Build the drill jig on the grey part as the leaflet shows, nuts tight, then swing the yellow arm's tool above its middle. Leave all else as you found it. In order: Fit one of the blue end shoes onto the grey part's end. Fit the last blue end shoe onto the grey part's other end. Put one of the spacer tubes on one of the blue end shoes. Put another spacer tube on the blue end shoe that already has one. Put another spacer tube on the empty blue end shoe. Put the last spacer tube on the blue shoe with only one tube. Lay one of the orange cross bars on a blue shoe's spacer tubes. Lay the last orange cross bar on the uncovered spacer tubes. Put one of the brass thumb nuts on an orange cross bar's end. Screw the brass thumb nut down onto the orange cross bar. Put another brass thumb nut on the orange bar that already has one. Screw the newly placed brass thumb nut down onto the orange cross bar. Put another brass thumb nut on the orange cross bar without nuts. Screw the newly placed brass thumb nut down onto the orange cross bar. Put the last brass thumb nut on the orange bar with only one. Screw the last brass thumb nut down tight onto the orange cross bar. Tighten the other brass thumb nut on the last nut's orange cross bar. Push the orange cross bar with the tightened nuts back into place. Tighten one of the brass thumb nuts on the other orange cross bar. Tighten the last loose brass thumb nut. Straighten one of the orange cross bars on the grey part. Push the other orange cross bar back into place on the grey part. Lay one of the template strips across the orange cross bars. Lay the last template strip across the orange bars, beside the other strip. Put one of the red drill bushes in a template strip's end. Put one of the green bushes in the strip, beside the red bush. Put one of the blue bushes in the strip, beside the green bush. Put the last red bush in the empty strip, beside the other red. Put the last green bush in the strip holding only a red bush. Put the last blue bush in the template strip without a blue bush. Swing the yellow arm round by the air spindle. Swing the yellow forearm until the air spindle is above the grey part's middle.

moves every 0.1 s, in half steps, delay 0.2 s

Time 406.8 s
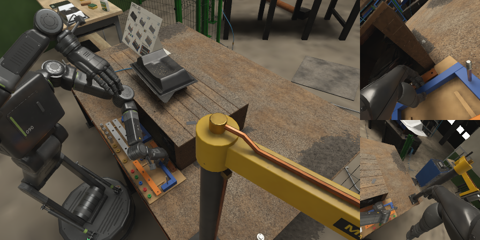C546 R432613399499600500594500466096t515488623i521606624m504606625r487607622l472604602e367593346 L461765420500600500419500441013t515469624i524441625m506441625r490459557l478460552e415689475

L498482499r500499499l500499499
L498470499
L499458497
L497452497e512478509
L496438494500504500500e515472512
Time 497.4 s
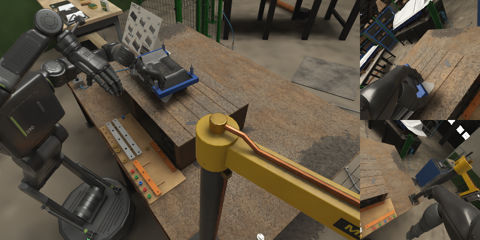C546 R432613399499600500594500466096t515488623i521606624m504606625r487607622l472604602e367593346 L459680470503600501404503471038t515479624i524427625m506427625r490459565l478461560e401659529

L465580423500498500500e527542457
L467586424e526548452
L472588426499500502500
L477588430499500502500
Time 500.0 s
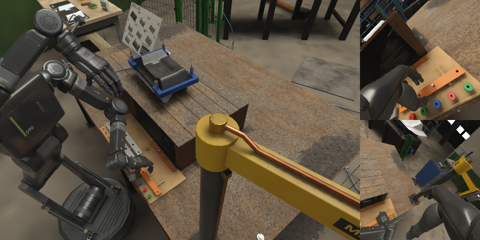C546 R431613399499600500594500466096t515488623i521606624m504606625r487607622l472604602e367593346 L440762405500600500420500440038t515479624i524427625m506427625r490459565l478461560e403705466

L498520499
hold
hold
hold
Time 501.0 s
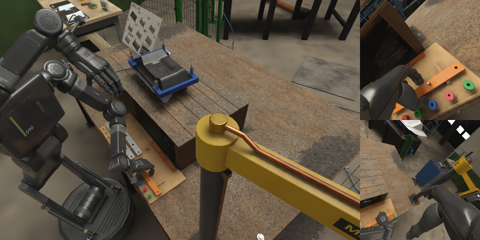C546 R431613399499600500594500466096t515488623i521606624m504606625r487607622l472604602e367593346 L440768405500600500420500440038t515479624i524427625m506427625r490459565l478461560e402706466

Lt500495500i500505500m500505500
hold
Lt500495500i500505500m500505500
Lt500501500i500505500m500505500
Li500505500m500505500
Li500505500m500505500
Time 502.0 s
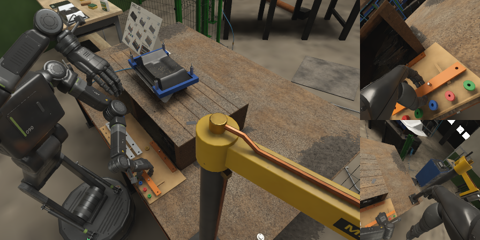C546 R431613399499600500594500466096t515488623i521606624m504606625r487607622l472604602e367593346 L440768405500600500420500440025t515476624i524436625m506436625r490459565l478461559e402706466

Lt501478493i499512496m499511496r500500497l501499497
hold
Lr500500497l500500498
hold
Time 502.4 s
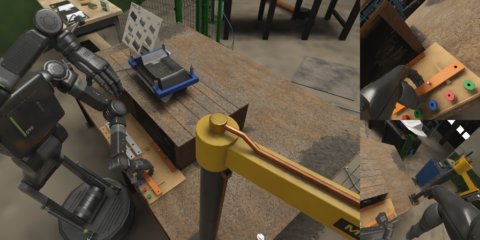C546 R431613399499600500594500466096t515488623i521606624m504606625r487607622l472604602e367593346 L440768405500600500420500440023t515473624i524435625m506436625r490459560l479460555e402706466

Lr500499497l500500498
hold
L498492499
L498484499r500499498l500499499
L500474500
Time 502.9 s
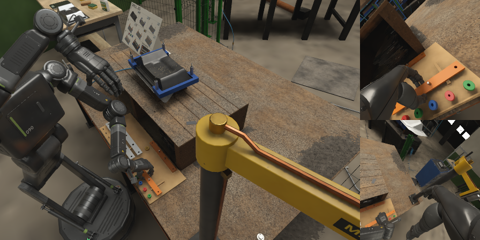C546 R431613399499600500594500466096t515488623i521606624m504606625r487607622l472604602e367593346 L440768405500600500420500440023t515473624i524436625m506435625r490459557l479460552e402706466

L499468502
L497454507501506498500r499499499l500499499e518484520
L496436516501514498500e525476537
L497420535500524500500e527468564
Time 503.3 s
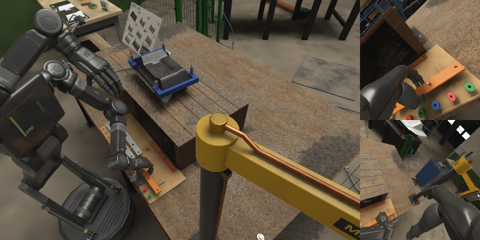C546 R431613399499600500594500466096t515488623i521606624m504606625r487607622l472604602e367593346 L440762406500600500419500441023t515473624i524436625m506435625r490458556l478459551e404704468

L496408556500532500500e525462588
L494408573500532500500e520456601
L491414580500528500500e512454605
L492420585501520503500e503454601
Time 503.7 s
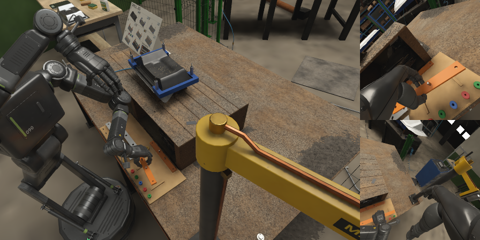C546 R431613399499600500594500466096t515488623i521606624m504606625r487607622l472604602e367593346 L440745416501600500409501458023t515473624i524436625m506435625r490457555l478458551e409697484

L492424591502512501500e495452599
L493430593e488450596
L491432597500498500500e480448595
L491434597499494502500e475444591
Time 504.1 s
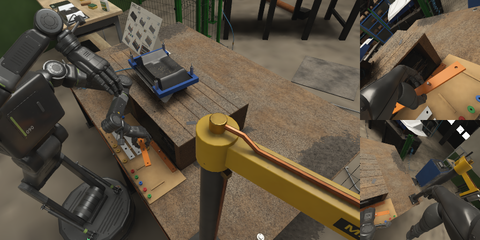C546 R432613399499600500594500466096t515488623i521606624m504606625r487607622l472604602e367593346 L438730434501600500406501467023t515473624i524436625m506435625r490457555l478458551e408687504

L491438599502490501500e469440589
L489440598502486501500
L489440598500484500500
L486442600500484500500
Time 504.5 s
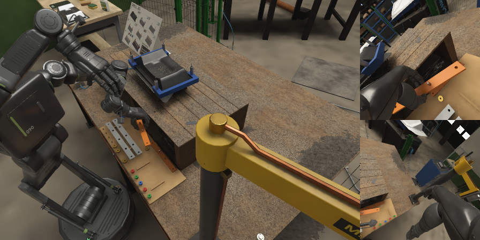C546 R431613399499600500594500466096t515488623i521606624m504606625r487607622l472604602e367593346 L437717455500600500408500461023t515473624i524436625m506435625r490457555l478458551e402675523

L484442599500482500500
L482442600502480501500
L480444599502480501500
L479442601502480501500
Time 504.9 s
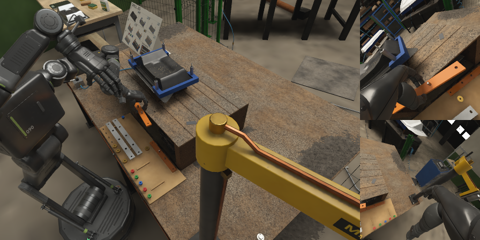C546 R431613399499600500594500466096t515488623i521606624m504606625r487607622l472604602e367593346 L434706475500600500414500450023t515473624i524436625m506435625r490457555l478458551e390660538

L476442598500478500500
L474440599500478500500
L471440596500478500500e385404528
L465440594500480500500e383416512
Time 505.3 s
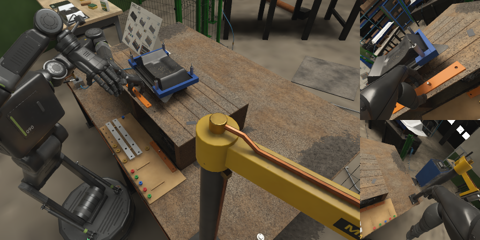C546 R431613399499600500594500466096t515488623i521606624m504606625r487607622l472604602e367593346 L430695496500600500422500437023t515473624i524436625m506435625r490457555l478458551e370640548

L461440592500480500500e380428502
L457440593502480501500e381440494
L456440590502478501500
L456438590500476500500
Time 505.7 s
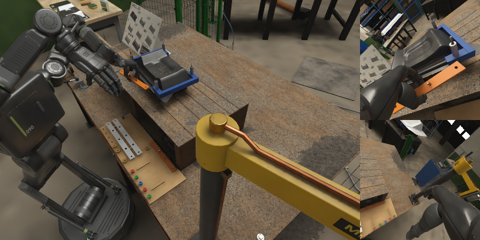C546 R431613399499600500594500466096t515488623i521606624m504606625r487607622l472604602e367593346 L422684515500600500431500427023t515473624i524436625m506435625r490457555l478458551e347625549

L457440586500476500500
L463438589502470501500
L469440589502466501500
L482444583500462500500
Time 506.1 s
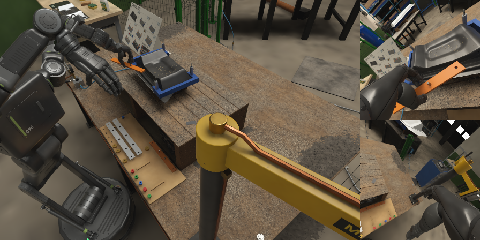C546 R431612399500600500594500466096t515488623i521606624m504606625r487607622l472604602e367593346 L414672534500600500446500416023t514473624i524436625m506435625r490457555l478458551e328618545

L496454573500462500500
L510464564502460501500
L522470555502460501500
L529476549502460501500
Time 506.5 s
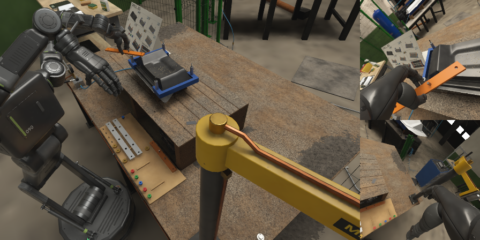C546 R431612399500600500594500466096t515488623i521606624m504606625r487607622l472604602e367593346 L412662550501600500470500405023t514473624i524436625m506435625r490457555l478458551e327615544

L534478545502460501500
L537482544502460501500
L540488541500460500500t503478493i498512497e571494503
L543490539500460500500e574486496
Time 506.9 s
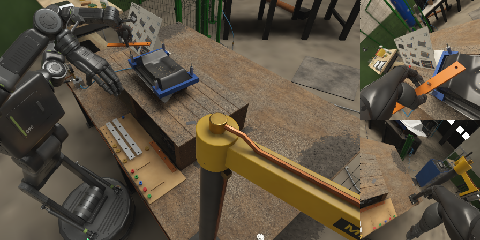C546 R431613399500600500594500466096t515488623i521606624m504606625r487607622l472604602e367593346 L418659560500600500498500400023t514473624i524436625m506435625r490457555l478458551e339613545

L545494538502462501500e577480488
L547498535503462499500e580476481
L549504533503460499500e586480476
L551514534501460498500e590502482
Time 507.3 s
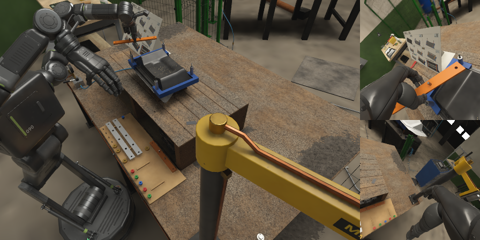C546 R431613399500600500594500466096t515488623i521606624m504606625r487607622l472604602e367593345 L428658569499600500526500403023t515473624i524436625m506436625r490457555l478458551e355609543

L550528532501464498500e587526490
L536542524501472498500e565534497
L520546514500482500500
L507528505500492500500
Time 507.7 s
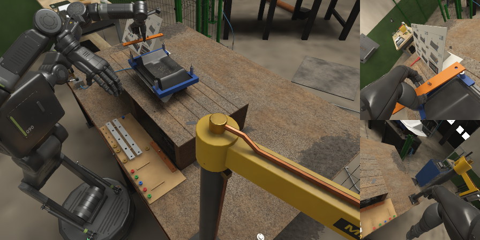C546 R431613399500600500594500466096t515488623i521606624m504606625r487607622l472604602e367593345 L438664575500600500549500413023t515473624i524436625m506436625r490457555l478458551e372612540

hold
L497494497503500499500
hold
hold
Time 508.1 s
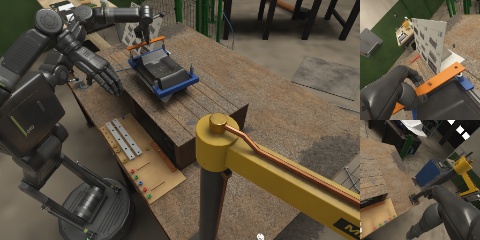C546 R431613399500600500594500466096t515488623i521606624m504606625r487607622l472604602e367593345 L439668576500600500553500415023t515473624i524436625m506436625r490457555l478458551e374614540

L498500499
L501504498501500498500
L501508498
L501508496503500499500
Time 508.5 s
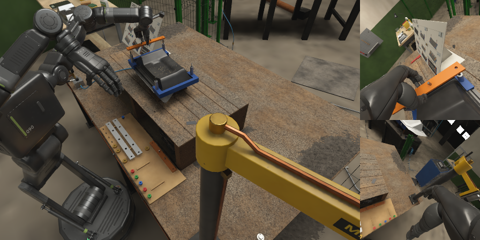C546 R431613399499600500594500466096t515488623i521606624m504606625r487607622l472604602e367593345 L439668576500600501553500415023t515473624i524436625m506436625r490457555l478458551e374614540

L499508497
L499508497
L499508497
L499508497
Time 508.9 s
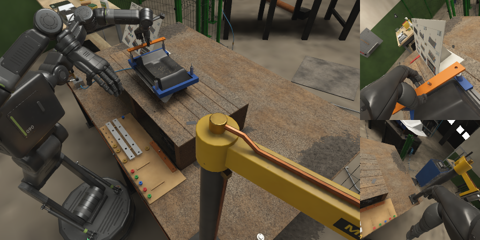C546 R431613399500600500594500466096t515488623i521606624m504606625r487607622l472604602e367593345 L439671576501600502553501415023t515473624i524436625m506436625r490457555l478458551e374615541

L499508497
L498510499
L497510497
L499508497
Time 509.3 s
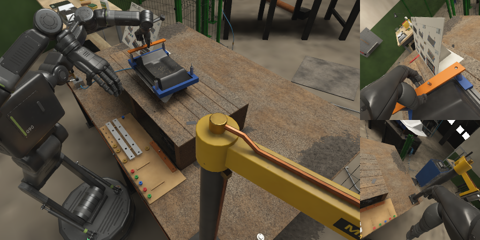C546 R431613399500600500594500466096t515488623i521606624m504606625r487607622l472604602e367593345 L439673576501600502553501415023t515473624i524436625m506436625r490457555l478458551e375617541

L499508497
L498508499
L497508497
L499496497
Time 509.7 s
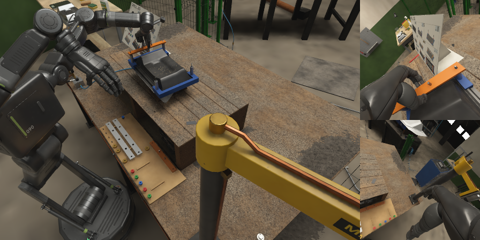C546 R431613399500600500594500466096t515488623i521606624m504606625r487607622l472604602e367593345 L439675576501600502553501415023t515473624i524436625m506436625r490457555l478458551e375618541

hold
L498496499
hold
hold
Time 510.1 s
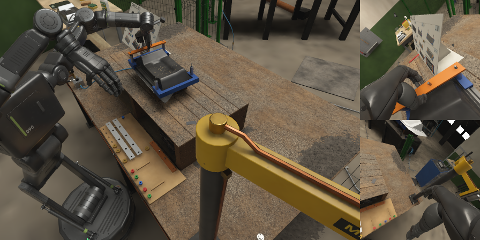C546 R431613399499600500594500466096t515488623i521606624m504606625r487607622l472604602e367593345 L439676576500600502553501415023t515473624i524436625m506436625r490457555l478458551e375618541

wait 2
L498496499
L496498500
hold
L496498500
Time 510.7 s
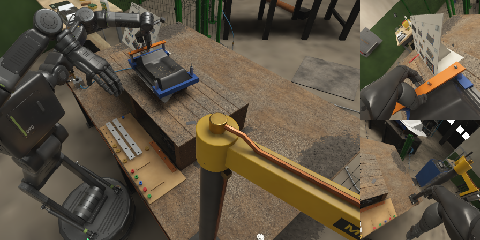C546 R431613399500600500594500466096t515488623i521606624m504606625r487607622l472604602e367593345 L439675576501600502553501415023t515473624i524436625m506436625r490457555l478458551e374618542

hold
L499498497
L500498496
L500498494
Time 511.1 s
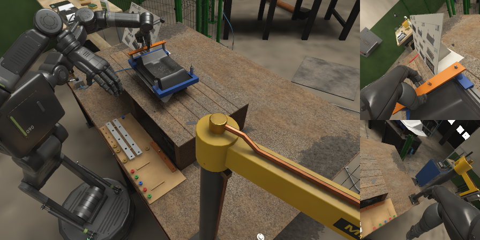C546 R431613399499600500594500466096t515488623i521606624m504606625r487607622l472604602e367593345 L439676577501600502552501415023t515473624i524436625m506436625r490457555l478458551e374618542

L500496494t501478493i498512496m500510496
hold
hold
L497496497
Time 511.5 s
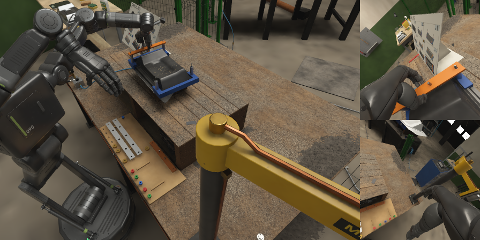C546 R431613399499600500594500466096t515488623i521606624m504606625r487607622l472604602e367593345 L440676576500600502553501415023t515473624i524436625m506436625r490457555l478458551e375618541

L496496500
L495496502500502500500
L497496501
hold
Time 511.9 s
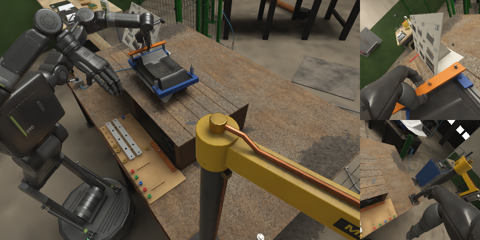C546 R431613399500600500594500466096t515488623i521606624m504606625r487607622l472604602e367593345 L439676576501600502552501415023t515473624i524436625m506436625r490457555l478458551e374618542

L499498497
hold
L497502497
L497504497
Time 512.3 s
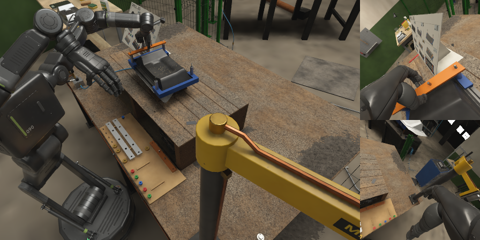C546 R431613399499600500594500466096t515488623i521606624m504606625r487607622l472604602e367593345 L439676576500600502552501415023t515473624i524436625m506436625r490457555l478458551e374618542

hold
hold
Lt501483495i499509497m500507497
Lt500494499i500503499m500503499
L498498499t500501500i500499500m500499500
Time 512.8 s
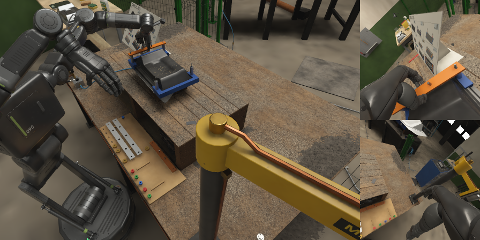C546 R431613399500600500594500466096t515488623i521606624m504606625r487607622l472604602e367593345 L439677576500600502552501415025t515475624i524435625m506435625r490457555l478458551e374618542

Lt500501500i500499500m500499500
Lt500501500i500498500m500498500
Lt500502500i500498500m500498500
L499498497t500505500i500494500m500494500r500501502l500501501
Lt500507500i500492500m500492500
Lt500504500r500500505l501502505
Lr500501504l501501504
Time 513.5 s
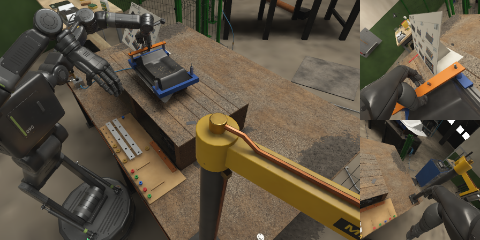C546 R431613399500600500594500466096t515488623i521606624m504606625r487607622l472604602e367593345 L439677576500600502552501415034t515479624i524430626m506430625r490458557l478459551e374618542

Lr500501507
Ll501501503
Lr500501503
Lr500500502l501501502
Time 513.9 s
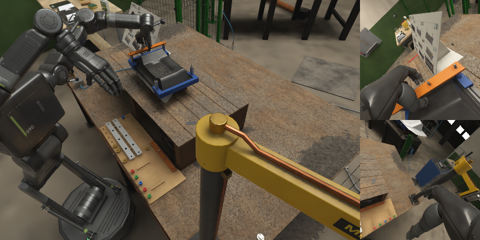C546 R431613399500600500594500466096t515488623i521606624m504606625r487607622l472604602e367593345 L439677576500600502552501415042t514482624i524425626m506425625r490459563l478460556e374618542

Lr500500501l500500502
L499494497
L499488497
L497470497
L495454496
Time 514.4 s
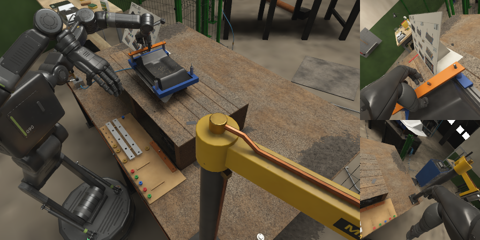C546 R431613399500600500594500466096t515488623i521606624m504606625r487607622l472604602e367593345 L439676576500600502552501415042t514482624i524425626m506425625r490460566l479461559e374618542

L490444488500506500500
L482444474500512500500
L469454452500524500500
L459472433500534500500e431464502
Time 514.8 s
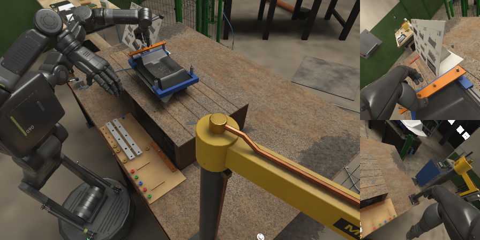C546 R431613399499600500594500466096t515488623i521606624m504606625r487607622l472604602e367593345 L438667574501600502548501413042t514482624i524425626m506425625r490460566l479461559e371613541

L457492422500540500500
L459504421500540500500
L465512421499540502500
L471518423497540501500
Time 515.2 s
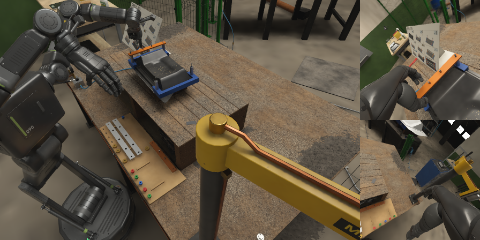C546 R431613399499600500594500466096t515488623i521606624m504606625r487607622l472604602e367594345 L430664560502600502524502403042t514482624i524425626m506425625r490460566l479461559e357607541

L478522421497540501500
L483526419498540499500
L490528419500540500500
L496528419499540502500
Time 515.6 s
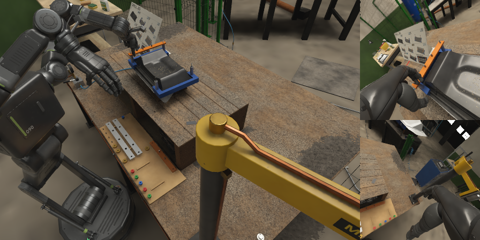C546 R431613399499600500594500466096t515488623i521606624m504606625r487607622l472604602e367593346 L425669544502600501496501400042t514482624i524425626m506425625r490460566l479461559e349606542

L501532417499540502500
L507534417500540500500
L512538417500540500500
L517540415497540501500
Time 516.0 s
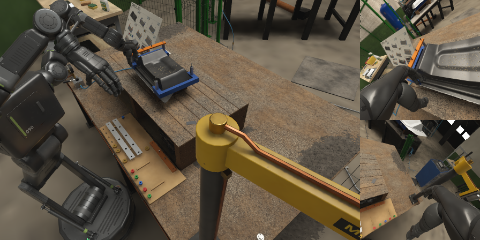C546 R431613399500600500594500466096t515488623i521606624m504606625r487607622l472604602e367593346 L425676528502600501468502405042t514482624i524425626m506425625r490460566l479461559e350609543

L519540415497540501500
L521542414500540500500
L522546412500540500500
L523548410500540500500
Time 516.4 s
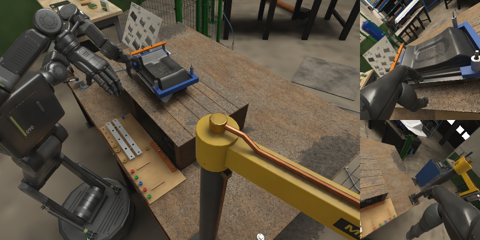C546 R431613399500600500594500466096t515488623i521606624m504606625r487607622l472604602e367593346 L428684511501600501443501418042t514482624i524425626m506425625r490460566l479461559e360616545

L522550408500540500500
L520552407500540500500
L516550418498534499500
L510544427498530499500e541658475
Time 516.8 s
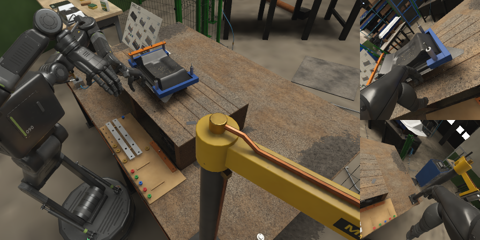C546 R431613399500600500594500466096t515488623i521606624m504606625r487607622l472604602e367593346 L433695493501600501422501437042t514482624i524425626m506425625r490460566l479461559e376639546

L505542429500528500500
L499548416500530500500
L492558407500532500500
L485564403500532500500
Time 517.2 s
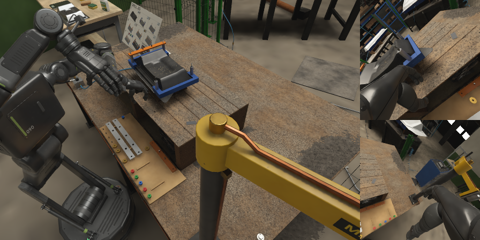C546 R431613399500600500594500466096t515488623i521606624m504606625r487607622l472604602e367593346 L434704478500600500411500455042t514482624i524425626m506425625r490460566l479461559e384669539

L481568403500528500500
L479570409500522500500
L482574412500518500500
L491580416
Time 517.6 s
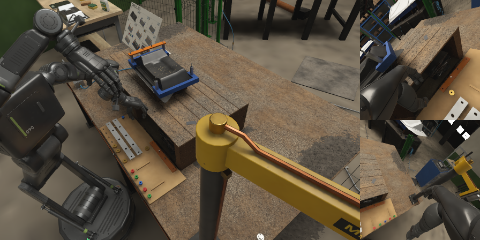C546 R431613399499600500594500466096t515488623i521606624m504606625r487607622l472604602e367593346 L431718459500600500404500474042t514482624i524425626m506425625r490460566l479461559e389687527

L505584423498498499500
L531584439499486497500e506552434
L555584454501478498500e512540434
L577576471500472500500
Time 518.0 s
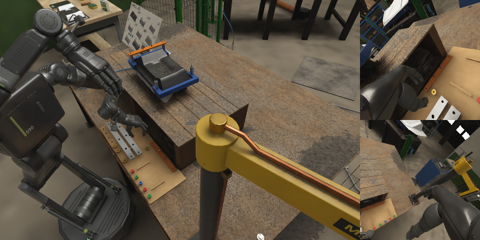C546 R431613399500600500594500466096t515488623i521606624m504606625r487607622l472604602e367593346 L432736444500600500403500474042t514482624i524425625m506425625r490460566l479461559e390701513

L588570482498468499500
L593570490498464499500e509530429
L587568496501466498500
L566560499501474498500
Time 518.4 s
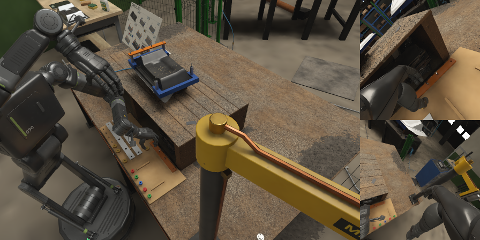C546 R432613399499600500594500466096t515488623i521606624m504606625r487607622l472604602e367593346 L450751439500600500411500454042t514482624i524425625m506425625r490460566l479461559e393707499

L544546502499484497500
L520526503499490497500
hold
hold
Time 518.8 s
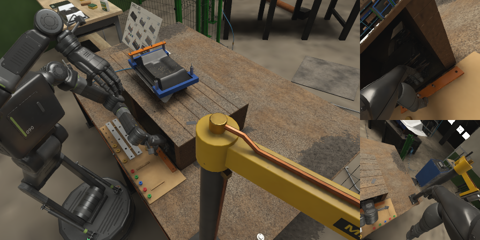C546 R431613399499600500594500466096t515488623i521606624m504606625r487607622l472604602e367593346 L460762438500600500418500443042t514482624i524425625m506426625r490460566l479461559e394710490

hold
Lm500499500
L499506502499500502500t501498500i500501500m500501500
L499516504t501491499i499505499m500504499r500500499l500499499
L496528505t501483497i499509499m500508498r500500497l501499498
